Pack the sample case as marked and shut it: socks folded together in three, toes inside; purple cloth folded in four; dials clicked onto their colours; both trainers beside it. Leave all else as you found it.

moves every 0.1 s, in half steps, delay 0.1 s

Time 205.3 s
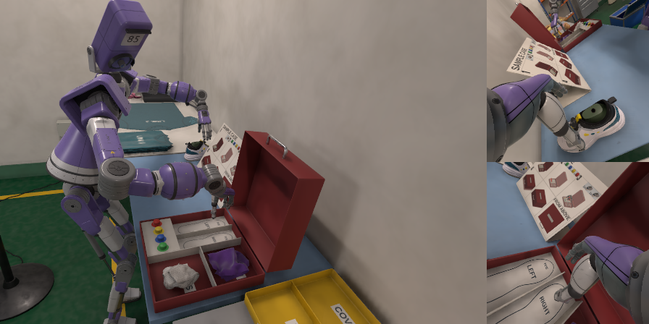C527 R498677491499600500552501586070t515504625i523589626m506590626r490540566e424618434 L459668663500600500458500591096t515512623i521394624m504394625r488394621e384605669

L501520502t500489502i500508501m500508500r500509500
L502540504t500492501i500511501m500511500r500511500
L502560504t500495500i500505500m500505500r500505500
L500570504t499500500m500499500r500503500
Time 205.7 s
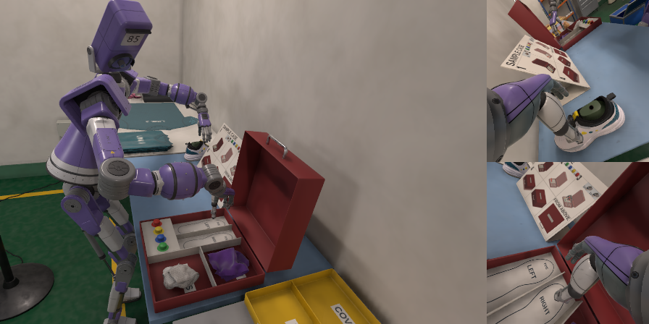C527 R498677491499600500552501586070t515504625i523589626m506590626r490540566e424618434 L460674663500600500458500591084t515502625i521405626m504403625r488404621e385606668

L500566504t500493501i500503501m500502500e520522492
L500556504t500499500i500502500
L501546502t500495500i500503500m500502500
L500538500t500485500i500508500m500504500
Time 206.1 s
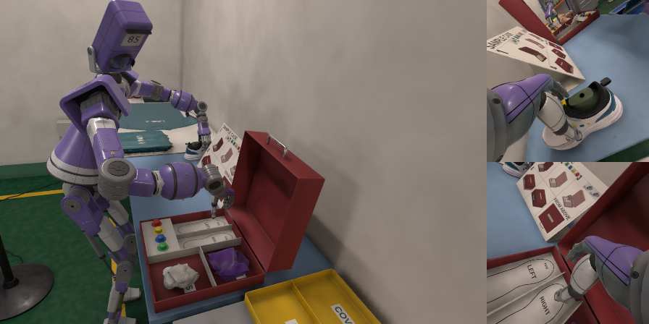C527 R498677491499600500552501586070t515504625i523589626m506590626r490540566e424618434 L459688664500600500459500591078t515498625i521407626m504405625r488405621e389612666

L500522500t500502500i500499500m500501500
Lt500507499
L500500500
hold
